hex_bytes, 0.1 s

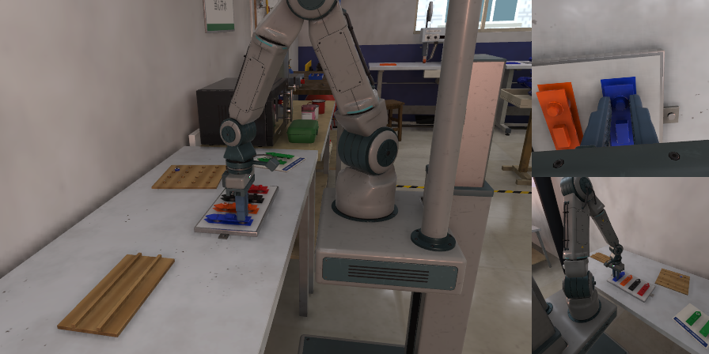R -75 460 935, 0 100 0, -21 0 -98, 19. Base. Camera 499, -1 36 93, 100 3 0

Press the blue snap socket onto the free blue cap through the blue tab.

7EE7F079380180180FD3B800800800
